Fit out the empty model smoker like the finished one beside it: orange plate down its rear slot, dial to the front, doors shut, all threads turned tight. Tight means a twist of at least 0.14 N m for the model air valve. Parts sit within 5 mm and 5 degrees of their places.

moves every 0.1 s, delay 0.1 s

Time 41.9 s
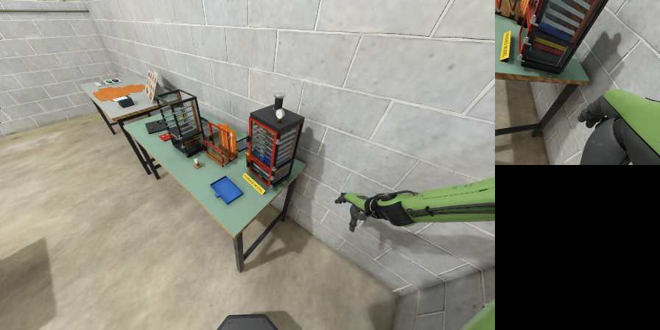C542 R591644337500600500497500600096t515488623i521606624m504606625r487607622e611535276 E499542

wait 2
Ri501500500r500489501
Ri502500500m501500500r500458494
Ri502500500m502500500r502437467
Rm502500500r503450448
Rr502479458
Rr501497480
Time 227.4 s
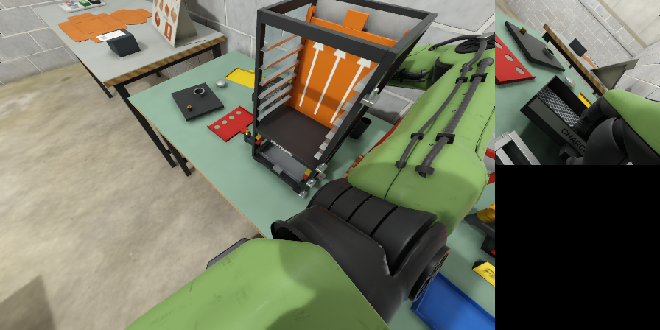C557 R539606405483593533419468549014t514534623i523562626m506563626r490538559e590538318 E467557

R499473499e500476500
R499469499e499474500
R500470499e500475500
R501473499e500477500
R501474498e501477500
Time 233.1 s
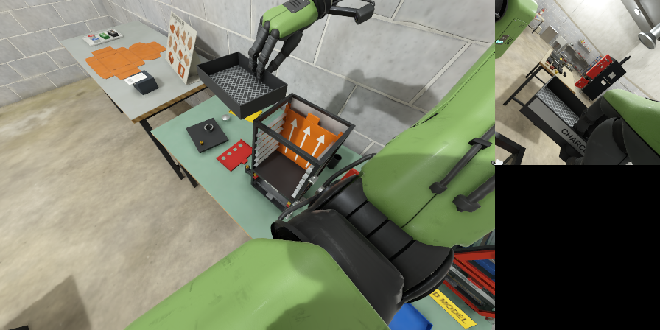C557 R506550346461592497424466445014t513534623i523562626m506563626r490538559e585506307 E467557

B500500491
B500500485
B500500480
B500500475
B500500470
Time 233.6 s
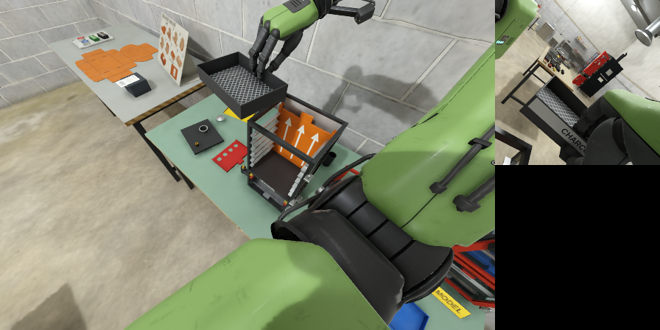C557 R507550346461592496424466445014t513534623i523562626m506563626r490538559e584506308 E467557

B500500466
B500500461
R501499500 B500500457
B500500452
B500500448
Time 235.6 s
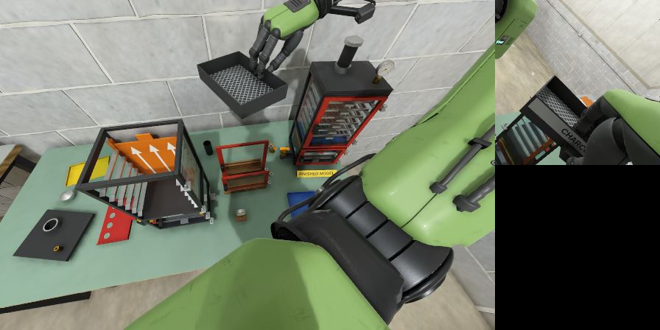C557 R507550346461592496424466445014t513534623i523562626m506563626r490538559e582506310 E467557

B500500407
B500500407
B500500407
B500500407
B500500408
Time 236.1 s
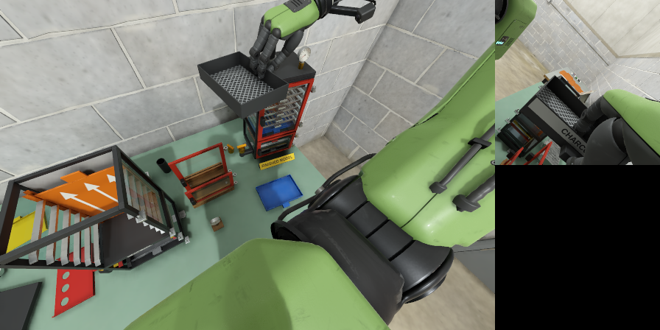C557 R507550346461592496424465445014t513534623i523562626m506563626r490538559e582507310 E467557

B500500409
B500500410
B500500410
B500500412
B500500415
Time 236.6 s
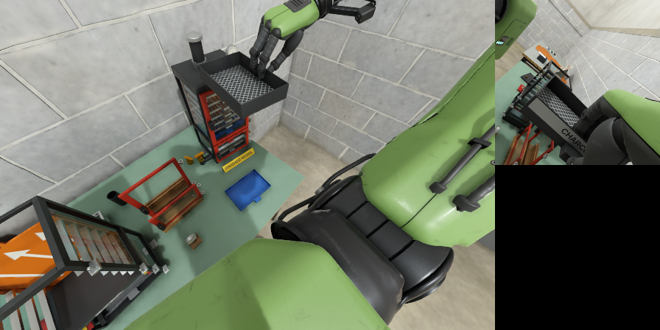C557 R507550346461592496424465445014t513534623i523562626m506563626r490538559e582507310 E467557

B500500417
R499499499 B500500419
B500500422
B500500425
B500500428
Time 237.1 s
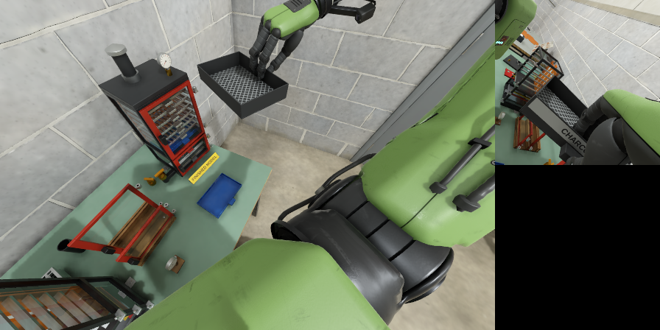C557 R507550346461592496424465446014t513534623i523562626m506563626r490538559e582506310 E467557

B500500431
B500500435
B500500439
B500500443
B500500447
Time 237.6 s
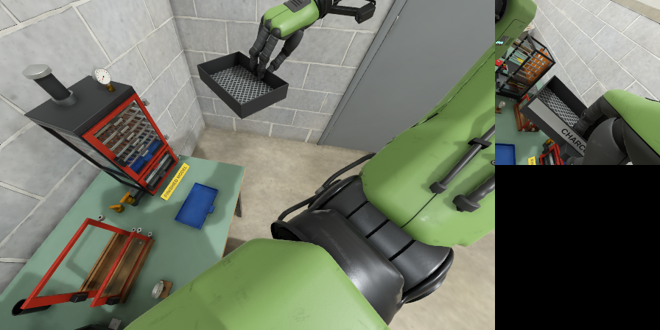C557 R507550346461592496424465445014t513534623i523562626m506563626r490538559e583506309 E467557

B500500451
B500500455
B500500460
R499500499 B500500465
B500500470
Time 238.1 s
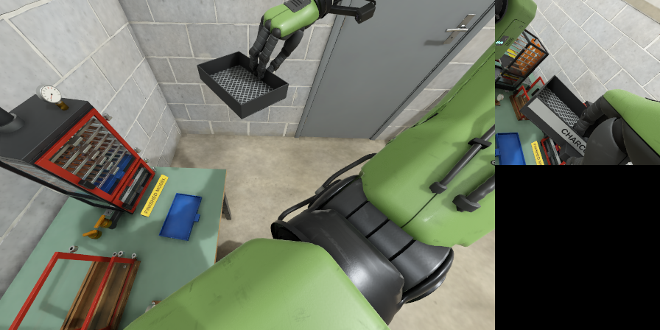C557 R507550346461592496424465445014t513534623i523562626m506563626r490538559e584506309 E467557

B500500474
B500500479
B500500484
B500500490
B500500495
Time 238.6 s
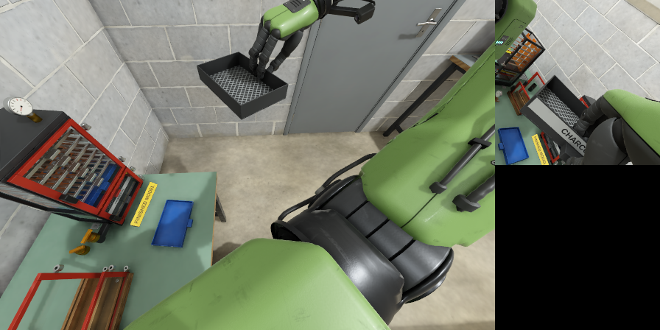C557 R507550346461592496424465445014t513534623i523562626m506563626r490538559e584506308 E467557

hold
hold
hold
B498500500
B492500499
B483500499
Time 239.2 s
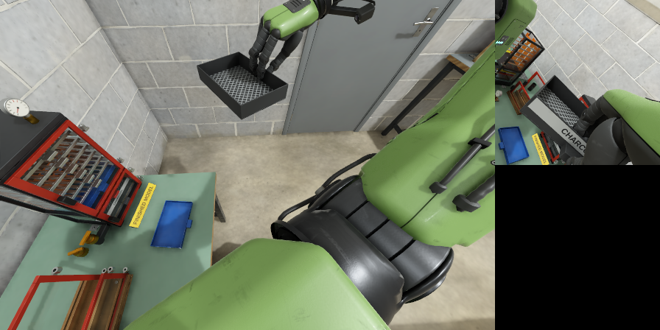C557 R507551346461592496424465446014t513534623i523562626m506563626r490538559e585506307 E467557

B474500499
B466500498
B458500497
B451500497
B444500497
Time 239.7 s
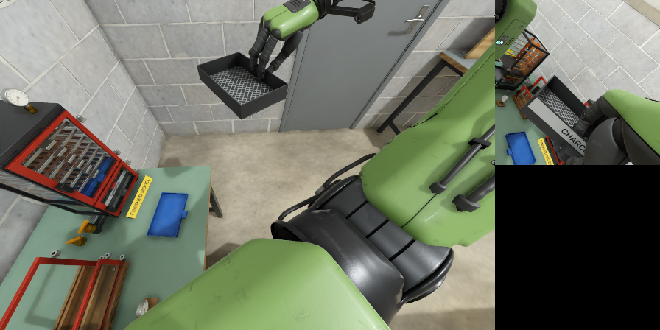C557 R507551346461592496424465446014t513534623i523562626m506563626r490538559e585506307 E467557

B438500496
B433500496
B430500496
B428500495
B426501495
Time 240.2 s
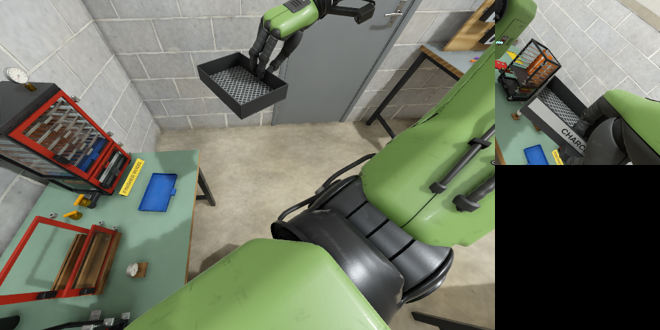C557 R507550346461592496424465445014t513534623i523562626m506563626r490538559e585506308 E467557

B424501495
B424500497
B426500498
B429500496
B432500495
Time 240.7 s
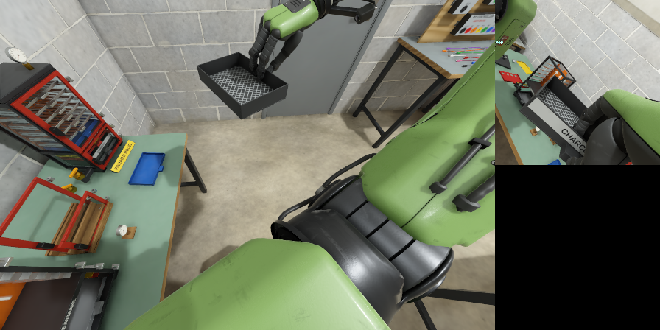C557 R507550346461592496424465445014t513534623i523562626m506563626r490538559e584506308 E467557

B436500496
B441500496
B447500496
B454500497
B462500498
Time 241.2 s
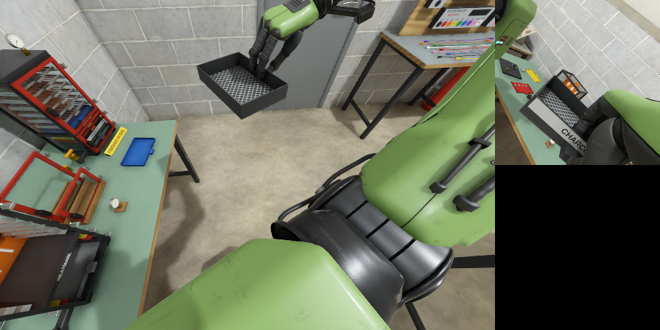C557 R507550346461592496424465445014t513534623i523562626m506563626r490538559e584506308 E467557

B470500498
B478500499
B486500499
hold
hold
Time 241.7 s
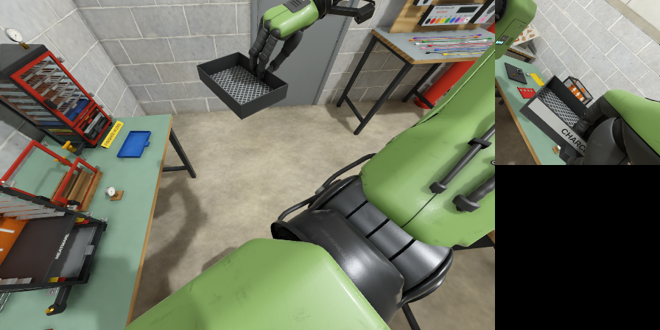C557 R507550346461592496424465445014t513534623i523562626m506563626r490538559e584506308 E467557

hold
hold
hold
hold
B500500503
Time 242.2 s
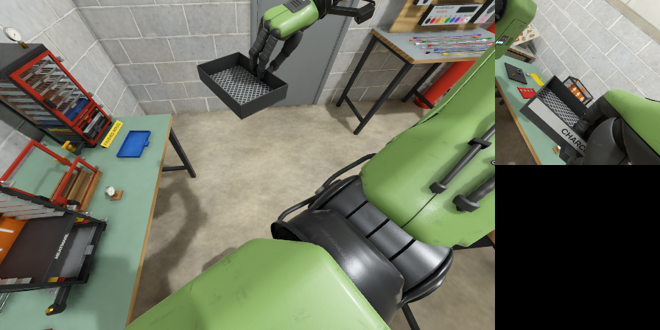C557 R507550346461592496424465445014t513534623i523562626m506563626r490538559e585506308 E467557

B500500510
B500500520
B500500530
B500500539
B500500547
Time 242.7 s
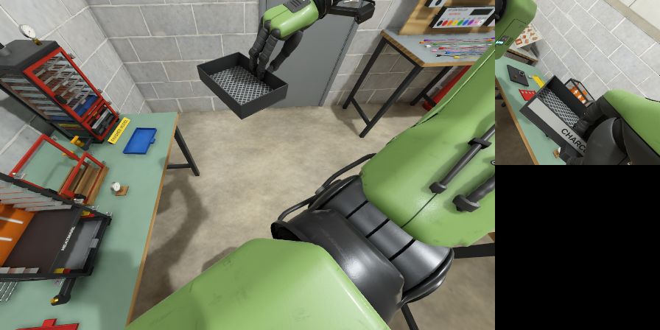C557 R507550346461592496424465445014t513534623i523562626m506563626r490538559e585506308 E467557

R499500499 B500500555
B500500563
B500500569
B500500575
B500500579
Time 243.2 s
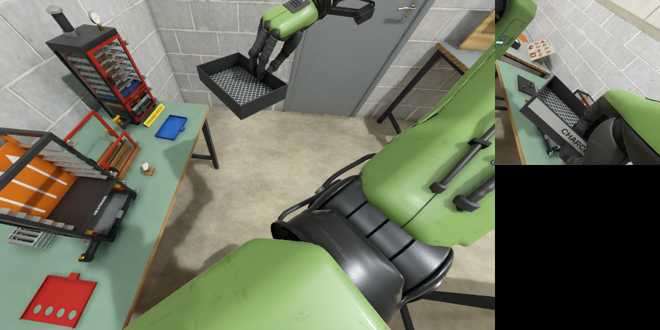C557 R507551346461592496424465445014t513534623i523562626m506563626r490538559e585506308 E467557

B500500583
R499499499 B500500585
B500500587
B500500588
B500500587
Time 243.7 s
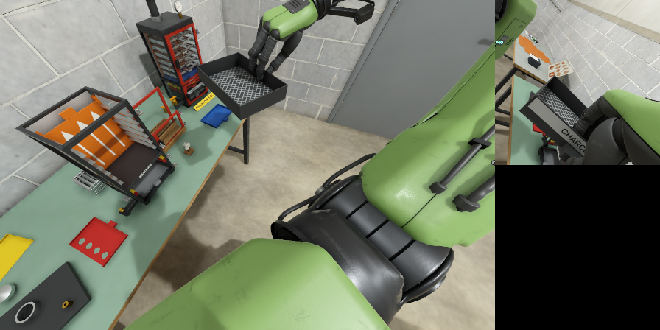C557 R506551346461592496424465446014t513534623i523562626m506563626r490538559e585506307 E467557

B500500585
B500500582
B500500578
B500500573
B500500566
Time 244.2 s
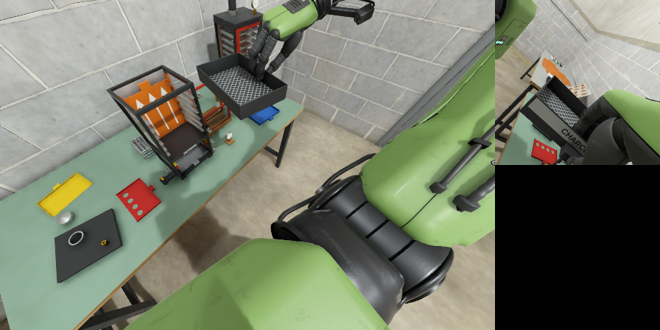C557 R506551346461592496424466446014t513534623i523562626m506563626r490538559e585506307 E467557

B500500560
R501499500 B500500552
B500500544
B500500535
B500500526
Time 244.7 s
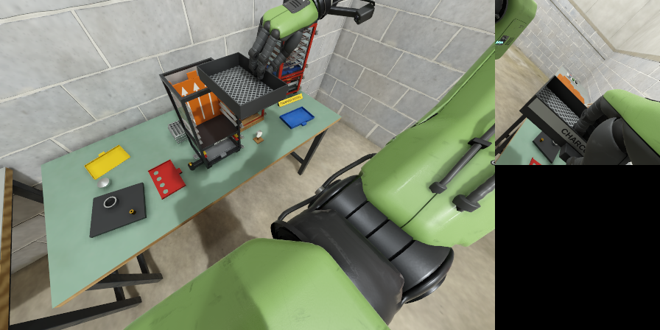C557 R507551346461592496424466445014t513534623i523562626m506563626r490538559e585506307 E467557

B500500517
R501498500
hold
hold
hold
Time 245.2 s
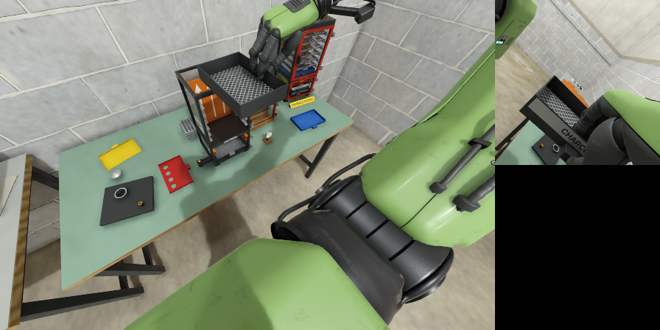C557 R507550346461592496424466446014t513534623i523562626m506563626r490538559e585506307 E467557

hold
hold
R495510499
R491523498500499501500
R486538496
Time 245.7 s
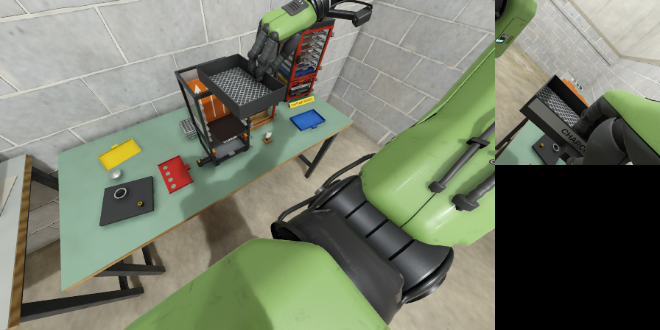C557 R506553346461592496424465445014t513534623i523562626m506563626r490538559e585507308 E467557

R484546493500498501500
R484551489
R486552486500498500500
R488552482
R490551479500498500500
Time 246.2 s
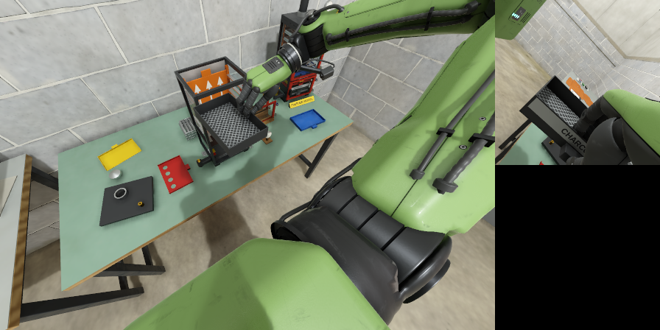C557 R498578341461592495426465443014t513534623i523562626m506563626r490538559e582512315 E467557

R492549476
R494548473501498500500
R496546469501498500500
R498544467
R499541473501504500500
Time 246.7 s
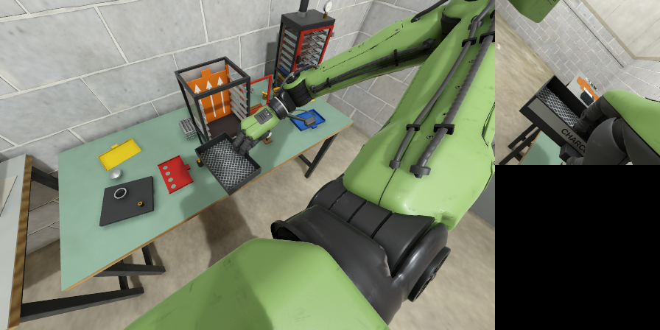C557 R495603327461592495427466441014t513534623i523562626m506563626r490538559e580521322 E467557

R500536484501510501500
R500528498501515501500
R500520509501518502500
R501516514500519502500
R502516515500520501500
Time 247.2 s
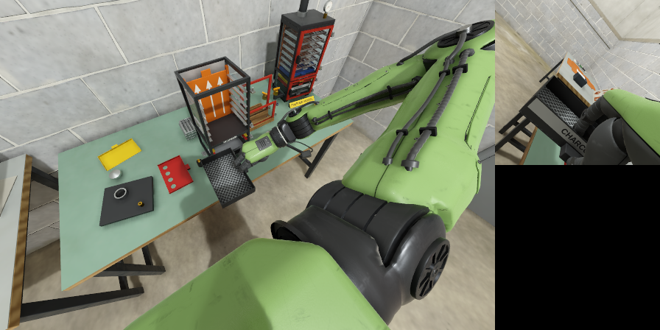C557 R495619324460591506416466457014t513534623i523562626m506563626r490538559e586534322 E467557

R504517514500520501500
R506517513499520501500
R508517512499519500500
R509517511498519500500
R510517510498520500500
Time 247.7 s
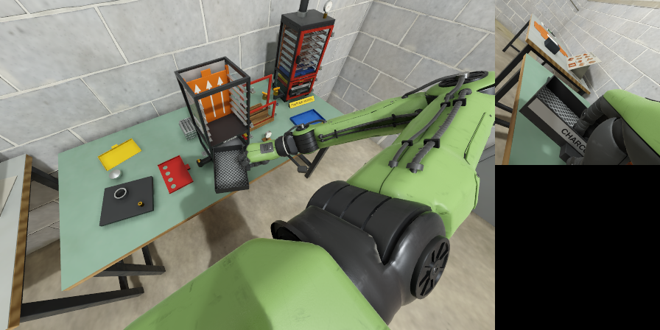C557 R498628332464591518407465489014t513534623i523562626m506563626r490538559e595549314 E467557

R512517509498520499500
R513518507497519498500
R514518505497519498500
R515519504497519498500
R516518502497519498500
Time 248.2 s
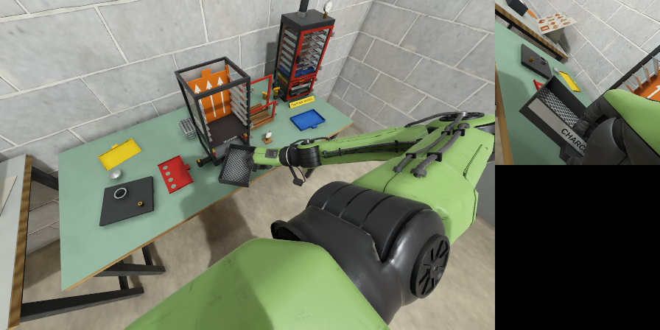C557 R505637336474593524408468523014t513534623i523562626m506563626r490538559e601562304 E467557

R514517497498519499500
R509515491500518500500
R501510486503515501500
R495505484505513501500
R492503488505513500500
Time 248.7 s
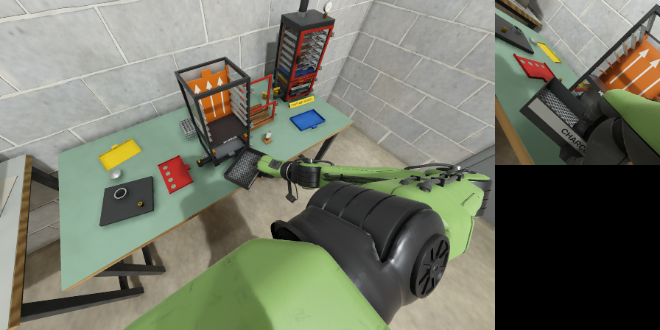C557 R510645333483594531419469550014t513534623i523562626m506563626r490538559e605581285 E467557

R491505496505513499500
R489510507504514500500
R485515514502514500500
R478518514500512500500
R473516511498509501500
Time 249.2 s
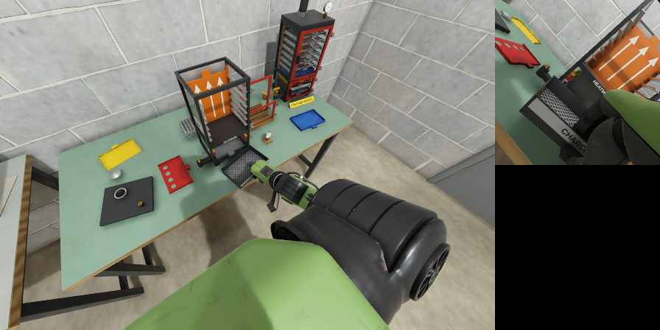C557 R505650335493592539433466566014t513534623i523562626m506563626r490538559e589612259 E467557

R480510512497507501500
R491504514498505501500
R500501512499503500500
R501500506
hold
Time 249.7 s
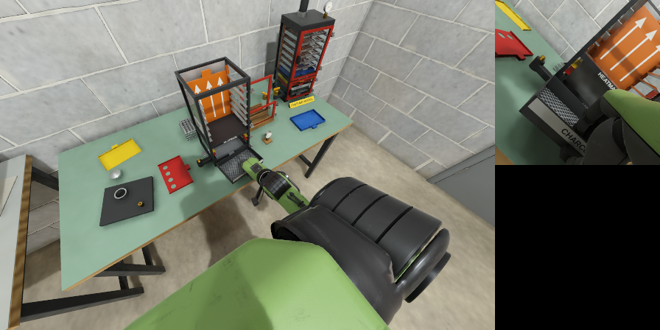C557 R499655340496593536440469573014t513534623i523562626m506563626r490538559e569626254 E467557

hold
hold
hold
hold
hold
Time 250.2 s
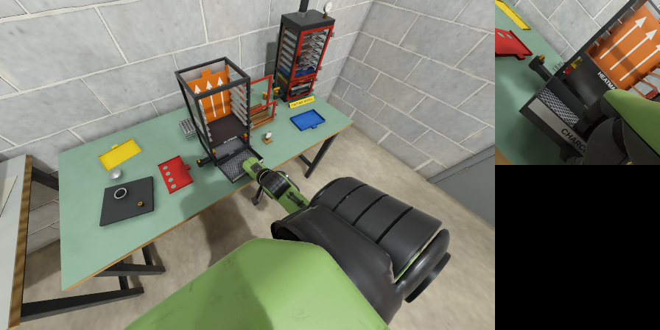C557 R499655340496593536440469573014t513534623i523562626m506563626r490538559e569626255 E467557

R500498501
hold
hold
hold
B500500495
